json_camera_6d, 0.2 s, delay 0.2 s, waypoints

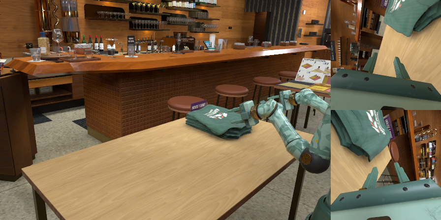R 630 -42 1584, -65 14 74, -15 -99 5, 46. L 329 32 1305, -64 16 75, 31 95 6, 46. Base. Camera 597, 3 -95 -30
{"right": {"position": [0.630, -0.042, 1.584], "rotation": [-0.742, 0.080, -0.666, -0.150, -0.988, 0.048], "gripper": 0.046}, "left": {"position": [0.329, 0.032, 1.305], "rotation": [0.699, -0.273, 0.660, 0.310, 0.949, 0.065], "gripper": 0.046}, "base": [0.000, 0.000, 0.000]}

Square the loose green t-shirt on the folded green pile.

{"right": {"position": [0.613, 0.006, 1.610], "rotation": [-0.740, -0.040, -0.671, -0.030, -0.995, 0.092], "gripper": 0.046}, "left": {"position": [0.359, 0.068, 1.358], "rotation": [0.659, -0.388, 0.644, 0.358, 0.915, 0.185], "gripper": 0.046}, "base": [0.000, -0.001, 0.000]}
